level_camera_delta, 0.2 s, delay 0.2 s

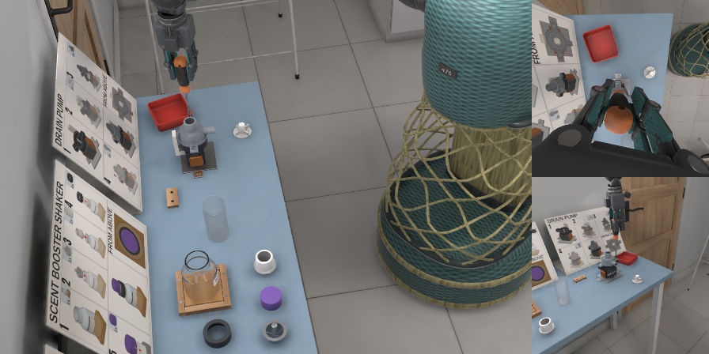R -272 1184 1487, 1 100 6, 99 0 -17, 31. Camera 1433, -4 73 68, 100 6 0

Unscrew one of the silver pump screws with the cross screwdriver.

R494502496502473498469
